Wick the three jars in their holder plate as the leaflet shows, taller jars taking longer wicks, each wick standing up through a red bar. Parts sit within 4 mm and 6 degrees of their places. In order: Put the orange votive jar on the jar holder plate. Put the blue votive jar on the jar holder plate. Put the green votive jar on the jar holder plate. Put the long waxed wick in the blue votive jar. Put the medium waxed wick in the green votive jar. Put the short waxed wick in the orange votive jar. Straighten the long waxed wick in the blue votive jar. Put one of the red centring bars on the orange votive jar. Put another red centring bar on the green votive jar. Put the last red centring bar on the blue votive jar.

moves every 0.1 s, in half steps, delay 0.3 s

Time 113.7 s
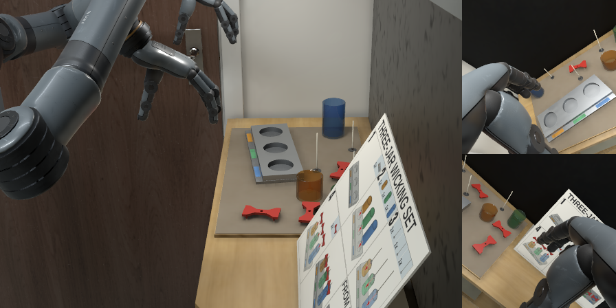C526 R470615531501600500600499505096t517487622i529606624m506607625r482607621e430591445 L478612624500600500400500496096t517513622i529394623m506393625r482393621e392614667

hold
B505500494
B517500479
L505502498 B531499460
R513506494 B540498448
B540498448
B532499461
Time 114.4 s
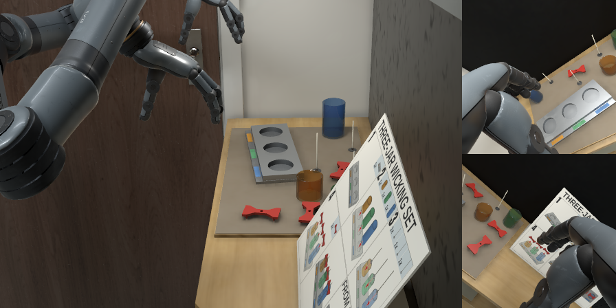C526 R472614528501600500600499501096t517487622i529606624m506607625r482607621e430591443 L483611620501600500400501499096t517513622i529394623m506393625r482393621e398614666

B517499480
R482490508
L479492511
hold
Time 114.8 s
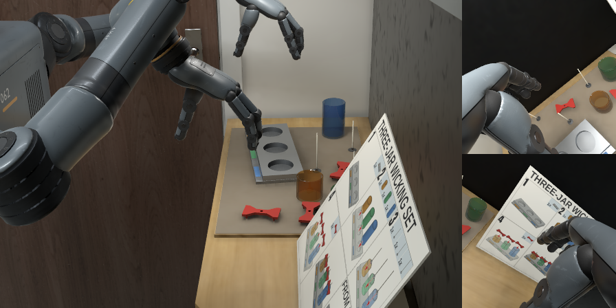C526 R488616508500600501599500488096t517487622i529606623m506607625r482607621e430591432 L512613598499600501401499513096t517513622i529394623m506393625r482393621e431614658

R504502500
hold
hold
hold
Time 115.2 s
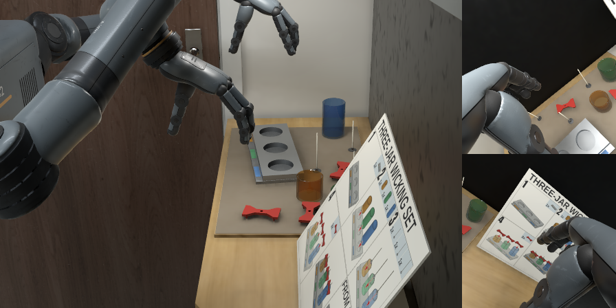C526 R484614511501600500599499488096t517487622i529606623m506607625r482607621e431591431 L508611600500600500401500513096t517513622i529394623m506393625r482393621e433614657

hold
hold
hold
Lm500503500
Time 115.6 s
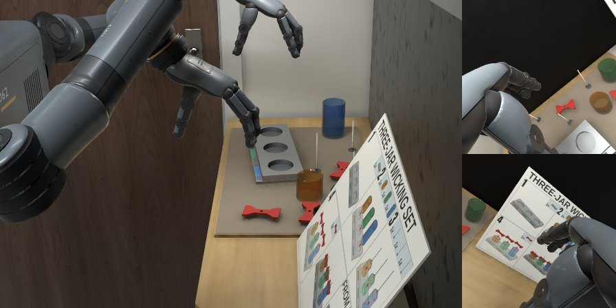C526 R486615510501600500599499488096t517487622i529606623m506607625r482607621e431591431 L509612599500600500401500513096t517513622i529394623m506393625r482393621e433614657

Lm500519498r501513502
Lm500547484r504545493
Li500501500m500555461r505560469
Lm500539456r503546451
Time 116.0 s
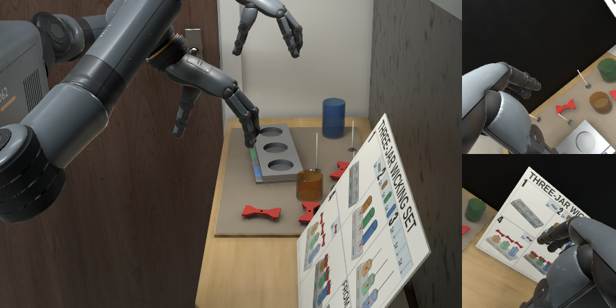C526 R486615510501600500599499488096t517487622i529606623m506607625r482607621e431591431 L510612599500600500401500513096t517513622i529394623m506396625r482394621e433614657

Lm500515469r501521456
Lr500505477
Lm500500496r500501491
Lt500499500i500503501
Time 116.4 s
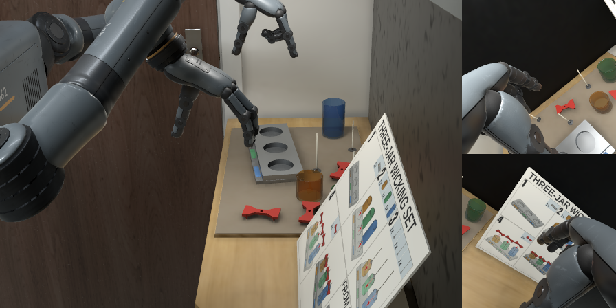C526 R486615510501600500599499488096t517487622i529606623m506607625r482607621e431591431 L509612599500600500401500513071t517513622i529395624m506455583r487458582e433614657

L504508495t500494502i499512502
L509522488500502500500t500488502i499515501
L519544479500504500500t500486501i499511500
L529568468500508500500t500490500i500504500
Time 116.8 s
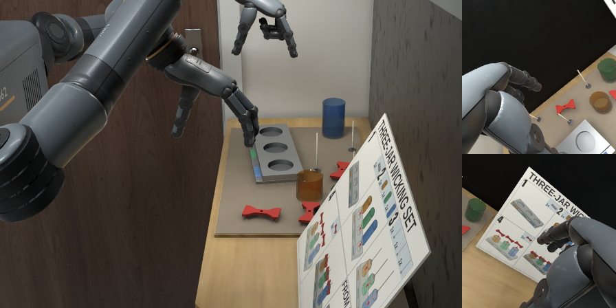C526 R486615510501600500599499488096t517487622i529606623m506607625r482607621e431591431 L509612599500600500401500513070t517513622i529397624m506456575r487460567e433614657

L536584460500508500500t500499500i500503500
L539590455500508500500t499500500i500501500
L539592453499510497500t500497500i500502500
L539594453499510497500t500491500i500505500m500500498r500500498
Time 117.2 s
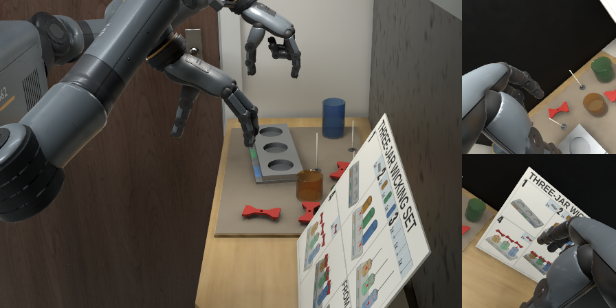C526 R486615510501600500599499488096t517487622i529606623m506607625r482607621e431591431 L514623594499600500401499517048t517498624i527410625m506456575r487460567e434618656

L539594455500508500500t500489500i499509500m500500497r500500497
L540592457501508498500t500501500i500497500m500501500r500500501
L536584460499508497500m500500502r500500502
L531574465499508497500m500500502
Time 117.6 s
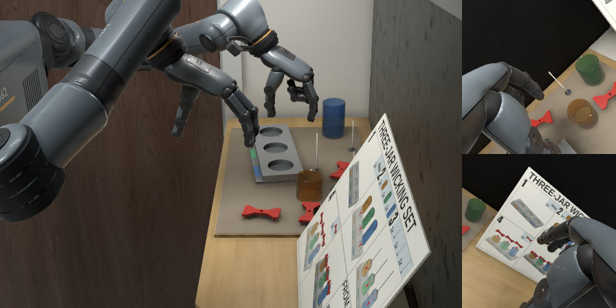C526 R486615510501600500599499488096t517487622i529606623m506607625r482607621e431591431 L522643584499600500403499524041t517493624i527415625m506456574r487460566e438626650

L521552474
L513532483498504499500
L507516492
hold
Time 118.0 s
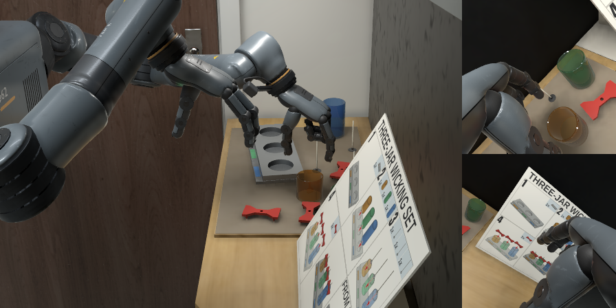C526 R486615510501600500599499488096t517487622i529606623m506607625r482607621e431591431 L529661576499600500404499529045t517496624i527411625m506456575r487460567e441633643

hold
L500500500
hold
L499504502t500498500i500504500
L496518505t500497500i500505500
L495532507
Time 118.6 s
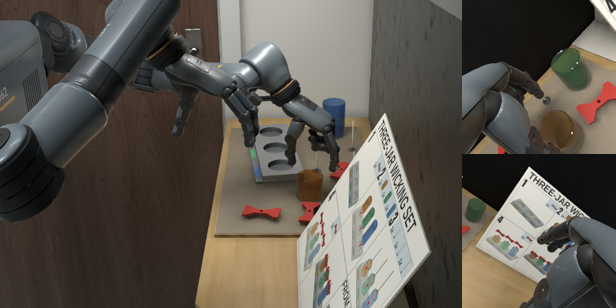C526 R486615510501600500599499488096t517487622i529606623m506607625r482607621e431591431 L531664574500600500405500531046t517496624i527411625m506456575r487460567e442635641

L496542505t500498500i500505500
L497544501t500498500i500505500
L498534499t500498500i500505500
L500520500t500498500i500505500
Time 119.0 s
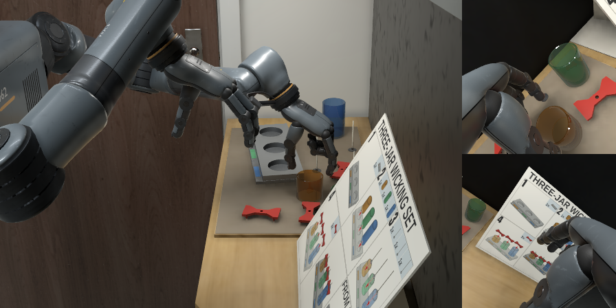C526 R486615510501600500599499488096t517487622i529606623m506607625r482607621e431591431 L530667575500600500405500530042t517494624i527415625m506456575r487460567e441636642

Lt500498500i500505500
Lt500498500i500500499
Lt500497500i500499500
Lt500497500
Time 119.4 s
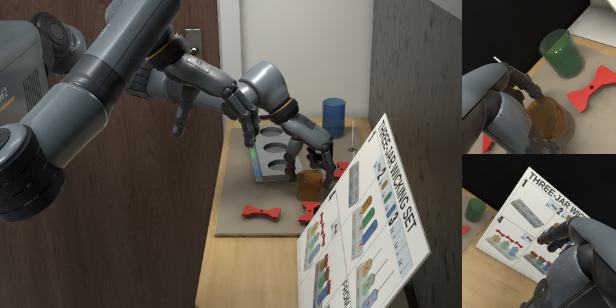C526 R486615510501600500599499488096t517487622i529606623m506607625r482607621e431591431 L530674575500600499405500531037t517492624i526421625m506456575r487460567e439639641

L500500500t500500499i500502500
Lt500496500i499506500m500500498r500500498
Lt500492500i499510499m500500497r500500497
Lt500490500i499510499m500500497r500500497
Lt501488499i499511498m500500497r500500497
Li499511498m500500497r500500497
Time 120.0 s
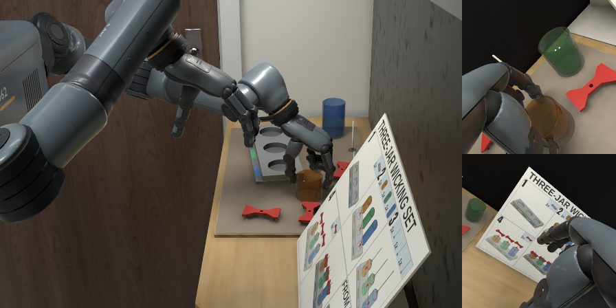C526 R486615510501600500599499488096t517487622i529606623m506607625r482607621e431591431 L530675575500600499405500530034t517490623i526422625m506456575r487460566e439639641

Lm500500497r500500497
Lm500500497r500500497
hold
L499496502m500500497r500499497
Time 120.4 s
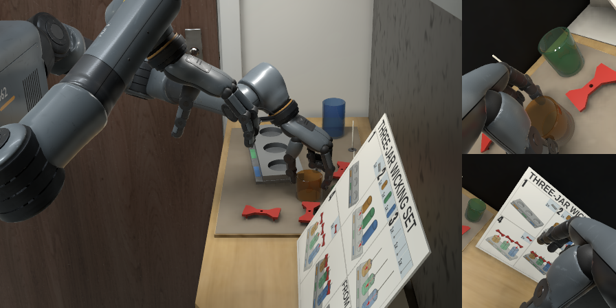C526 R486615510501600500599499488096t517487622i529606623m506607625r482607621e431591431 L530675575500600499405500530032t516488624i526423625m506456570r487460562e439639641

L498484506
L496470516m500500497
L491458540r500499499
L483458566
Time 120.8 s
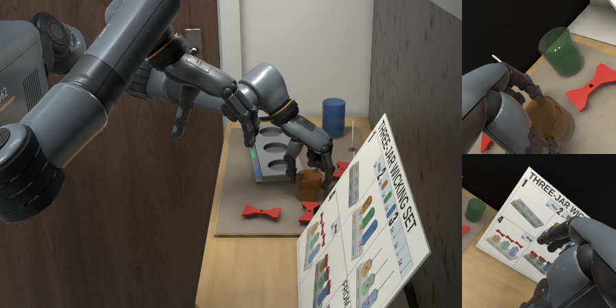C526 R486615510501600500599499488096t517487622i529606623m506607625r482607621e431591431 L530675576500600500405500530032t516489624i526423625m506456567r487460559e439639642

L480464587t502489499i499511498m500499499r500499499
L478476598502500501500e449460555
L476486602e443458553
L477492600500500500500e439460547
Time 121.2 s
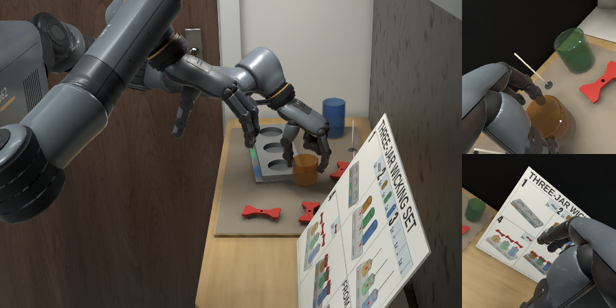C526 R486615510501600500599499488096t517487622i529606623m506607625r482607621e431591431 L528667584500600500405500530032t516488624i526424625m506456564r487458557e435635647

L479496601
L478498603
L477500600
L477500600
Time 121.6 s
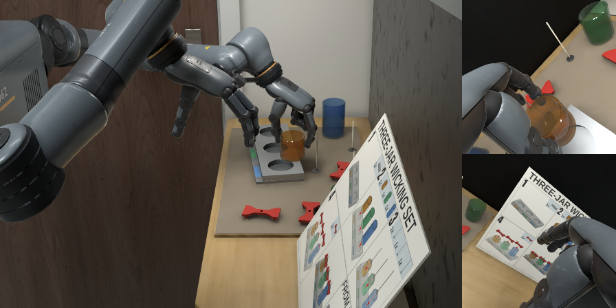C526 R486615510501600500599499488096t517487622i529606623m506607625r482607621e431591431 L523664605500600500405500530032t516488623i526424625m506455564r486458556e423627659

L477502600
L479506595
L482510581
L487510563
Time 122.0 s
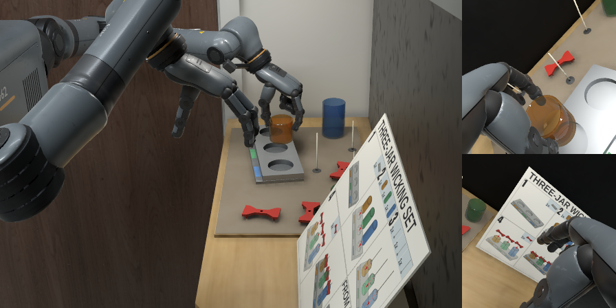C526 R486615510501600500599499488096t517487622i529606623m506607625r482607621e431591431 L518664627500600500405500530032t516488623i526424625m506455564r486458556e411619665

L491512541
L494512521
L499506508
L499502502
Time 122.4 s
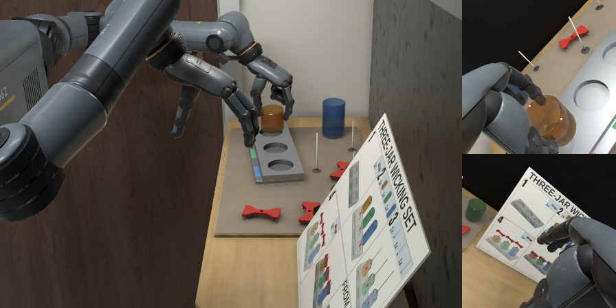C526 R486615510501600500599499488096t517487622i529606623m506607625r482607621e431591431 L515666645500600500405500530032t516488623i526424625m506455564r486458556e403617667

hold
hold
L499502504495500502500
L500506506490500503500
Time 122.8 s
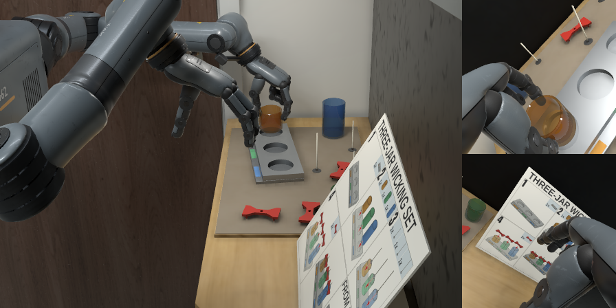C526 R486615510501600500599499488096t517487622i529606623m506607625r482607621e431591431 L514667648500600500405500530032t516488623i526424625m506455564r486458556e403618667

L502510507490500503500
L501512503
L500512500
L500514500
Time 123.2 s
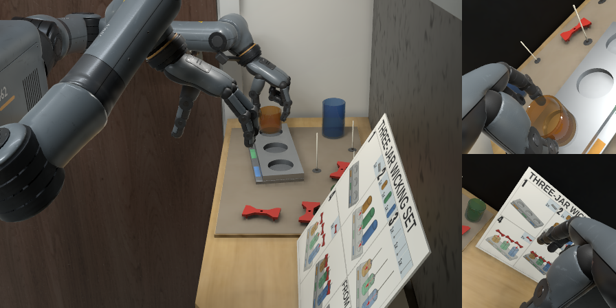C526 R486615510501600500599499488096t517487622i529606623m506607625r482607621e431591431 L514668649499600496405500530032t516488623i526424625m506455564r486458556e403618667

L500514500
L498512499
L498506499
L500502500
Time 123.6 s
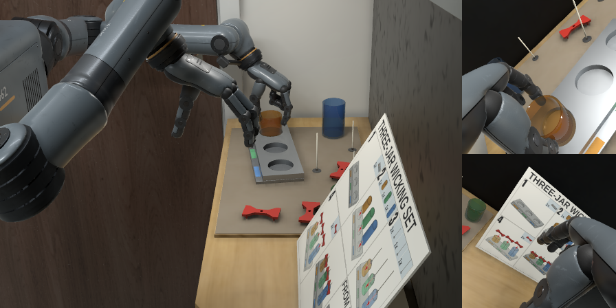C526 R486615510501600500599499488096t517487622i529606623m506607625r482607621e431591431 L514671649498600494405500530032t516488623i526424625m506455564r486458556e403620666

hold
hold
L500500500t502491500i499508499
L500502500t501497500i500503500
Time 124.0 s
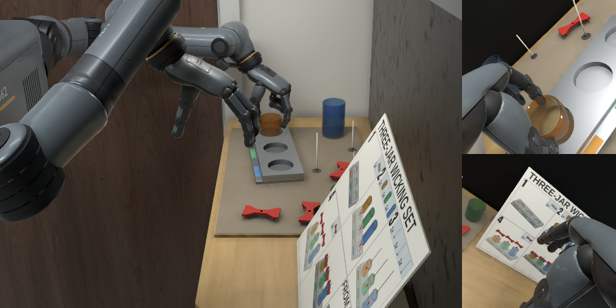C526 R486615510501600500599499488096t517487622i529606623m506607625r482607621e431591431 L514673649498600495405500530032t516488623i526424625m506455564r486458556e403621666

Lt500501500i500499500
Lt500501500i500499500
Lt500502500i500498500
L500498500t500502500i500498500
L500484500t500505500i501493500m500500502r500501502
L503468499t500507500i501490500m500501505r500501505
L519448501500496500500t501505500m500502507r500502506
L542434503500494500500m500501507r500501506
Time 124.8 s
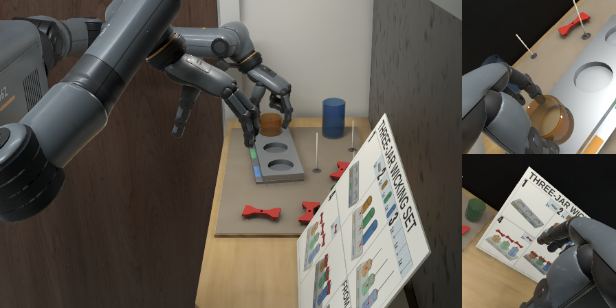C526 R486615510501600500599499488096t517487622i529606623m506607625r482607621e431591431 L514673649498600494405500530037t516491624i526421625m506455564r486458556e403621666

L571442504503490499500m500500506r500501505
L592462505504488500500
L602472507505486498500t500499500r500500502
L602478507505486498500
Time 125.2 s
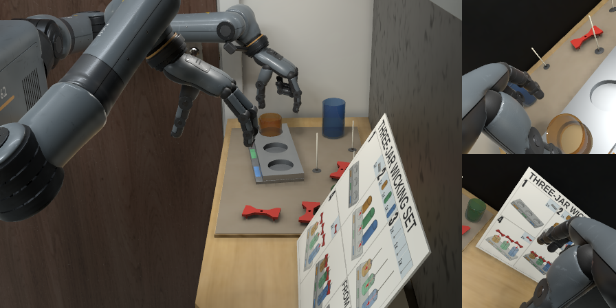C526 R485615510501600500599499488096t517487622i529606623m506607625r482607621e431591431 L520661649498600495404500527046t517497624i527412625m506457572r487460564e407618666

L590486504505488498500
L574494502505490498500
L549506501505492498500
L528512500
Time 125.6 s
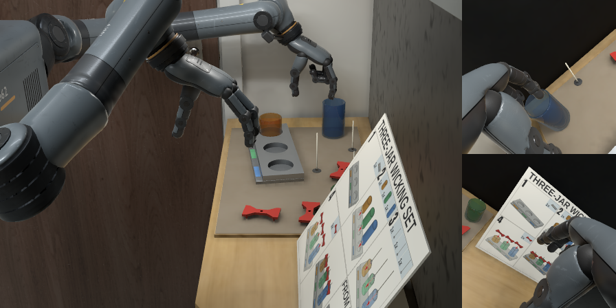C526 R486615510501600500599499488096t517487622i529606623m506607625r482607621e431591431 L542656651499600498402499518046t517497624i527411625m506456574r487460566e427618659

L511510500
hold
hold
hold
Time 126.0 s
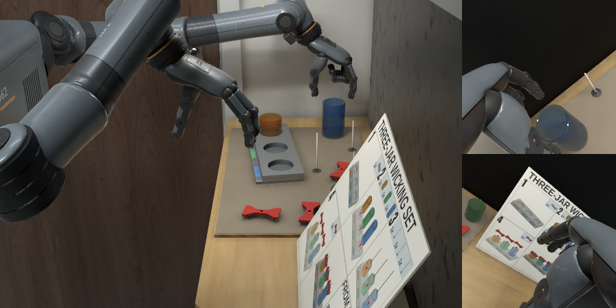C526 R486615510501600500599499488096t517487622i529606623m506607625r482607621e431591431 L551657651499600500401499513046t517497624i527411625m506456574r487460566e439620652

L502512501t500498500i500503500
L503524503t500496500i500506500
L501536503t500496500
L501538503t500496500i500505500
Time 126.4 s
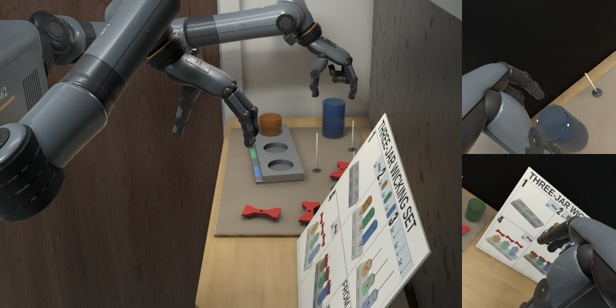C526 R486615510501600500599499488096t517487622i529606623m506607625r482607621e431591431 L551657651500600500401500513046t517496624i527412625m506456574r487460566e439620652

L500530500t500497500i500505500
L500518500t500497500i500505500
L500508500t500497500i500505500
Lt500497500i500500501
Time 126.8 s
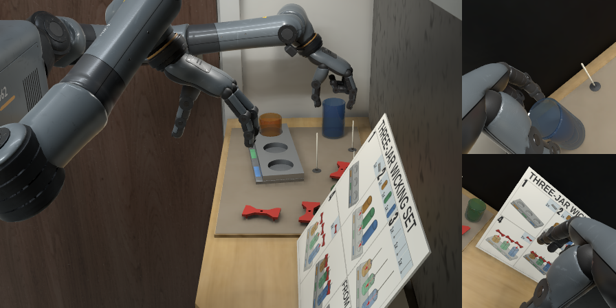C526 R486615510501600500599499488096t517487622i529606623m506607625r482607621e431591431 L552664652500600500401500513038t517492624i527418625m506456574r487460566e439622651

Lt500497500i500499500
Lt499500500i500502500
Lt500497500i500506499r500500499
Lt500492500i499510499m500500497r500500497
Lt501490499i499511498
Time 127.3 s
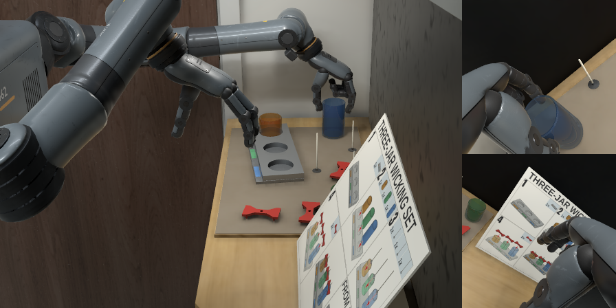C526 R486615510501600500599499488096t517487622i529606623m506607625r482607621e431591431 L552666652500600500401500513034t517489624i527420625m506456574r487460566e439623650

Lm500500497r500500497
L498498499t501488499i499511498m500500497r500500497
L493490491m500500497r500500497
L484480479500504500500m500500497r500500497
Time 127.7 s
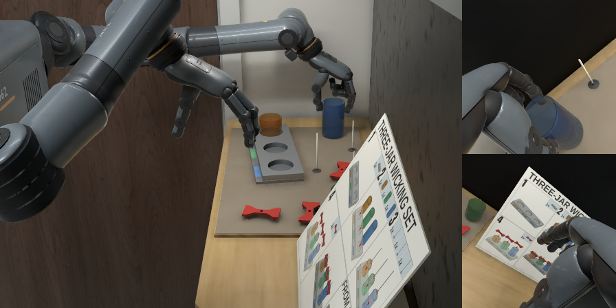C526 R486615510501600500599499488096t517487622i529606623m506607625r482607621e431591431 L552666652500600500401500513032t516488624i526423625m506456572r487460564e439623650

L468474456500510500500
L452472430500514500500t502489499m500500497r500499497
L440474417500516500500e453488533
L435478411500518500500
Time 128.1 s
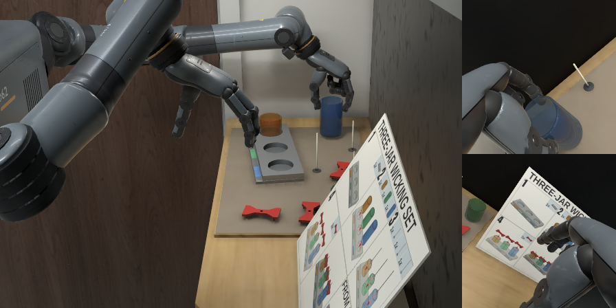C526 R486615510501600500599499488096t517487622i529606623m506607625r482607621e431591431 L549664649500600500401500515032t516488623i526423625m506456568r487460560e437623652

L434482409499520502500t503489499m500499498r500499499
L436484409497520501500
L436488409497520501500
L435490411499518502500
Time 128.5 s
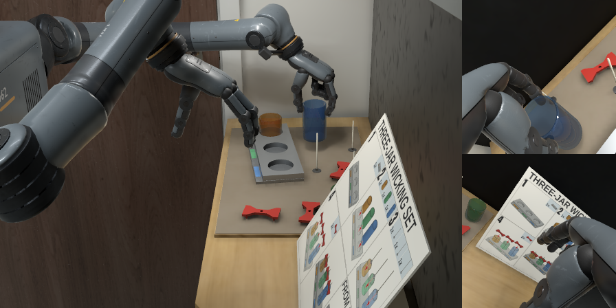C526 R486615510501600500599499488096t517487622i529606623m506607625r482607621e431591431 L536659631501600501404500527032t516488623i526423625m506456566r487459557e428621658

L443494420499516502500
L455498434500514500500
L470506454500510500500
L481512476499506502500
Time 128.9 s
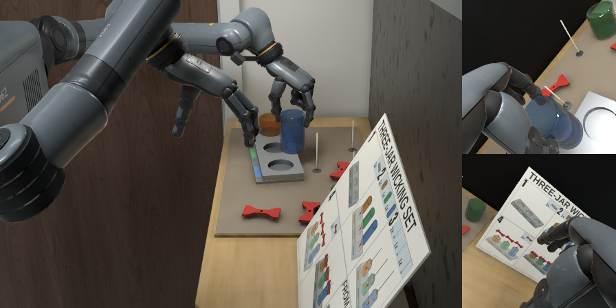C526 R486615510501600500599499488096t517487622i529606623m506607625r482607621e431591431 L523657612500600500408500540032t517488623i526423625m506455564r487458557e421620661

L493508491
hold
hold
hold
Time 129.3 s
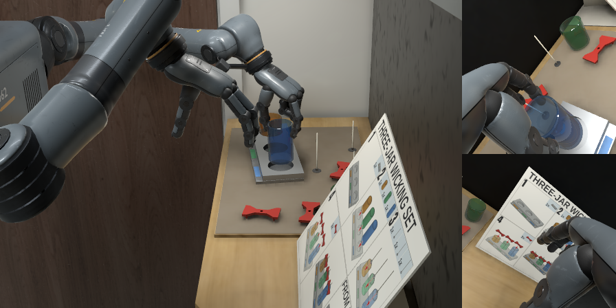C526 R486615510501600500599499488096t517487622i529606623m506607625r482607621e431591431 L517658603500600501411500546032t517488623i526423625m506455564r487458557e420621662

L501502498
L501508498
L501510498
L501510498
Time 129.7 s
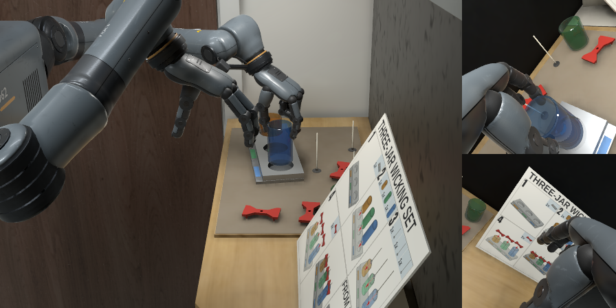C526 R486615510501600500599499488096t517487622i529606623m506607625r482607621e431591431 L517658603500600500411500546032t517488623i526423625m506455564r487458557e420621662

L500512500
L498514499
L498514499
L500512500
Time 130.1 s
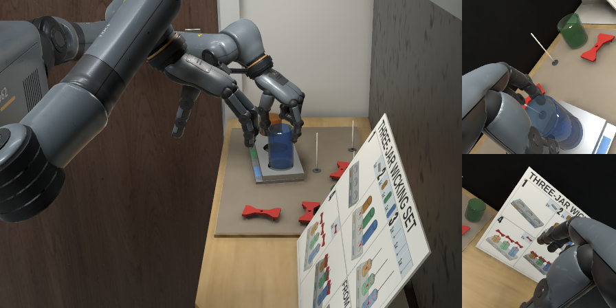C526 R486615510501600500599499488096t517487622i529606623m506607625r482607621e431591431 L517661603500600500411500546032t517488623i526423625m506455564r487458557e420622661

L500508500
hold
hold
hold
